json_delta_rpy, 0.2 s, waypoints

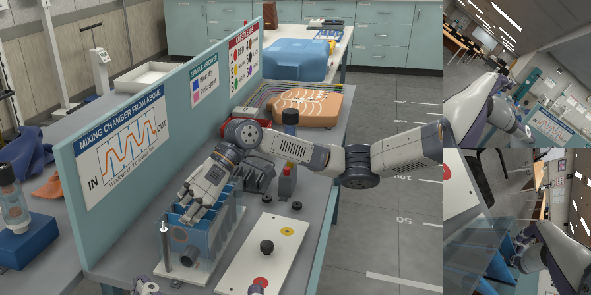R 676 -221 123, 61 -5 -79, 12 99 3, 8, tips 16 35 124, 23 58 125, 7 57 125, -10 38 59, -22 41 51. L 564 233 367, 35 -94 -4, -90 -32 -31, 96, tips 15 12 123, 21 -106 124, 4 -106 125, -13 -107 122, -28 -104 102. Base. Camera 501 525 674, 11 -89 -45, -99 -10 -4

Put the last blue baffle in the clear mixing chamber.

{"right": {"position": {"x": -22.4, "y": -2.7, "z": 35.8}, "rotation": {"roll": -0.5, "pitch": 0.3, "yaw": -1.7}, "grip": 0.46, "thumb": {"thumb_x": -0.9, "thumb_y": -17.8, "thumb_z": -0.1}, "index": {"index_x": 1.0, "index_y": 18.5, "index_z": -0.1}, "middle": {"middle_x": 0.1, "middle_y": 20.0, "middle_z": 0.0}, "ring": {"ring_x": 0.0, "ring_y": 1.6, "ring_z": 4.2}, "little": {"little_x": 0.5, "little_y": -1.5, "little_z": 4.7}}, "left": {"position": {"x": -0.4, "y": 0.2, "z": 0.3}}, "base": {"forward": 0.0, "left": -0.1, "turn_left": 0.0}}
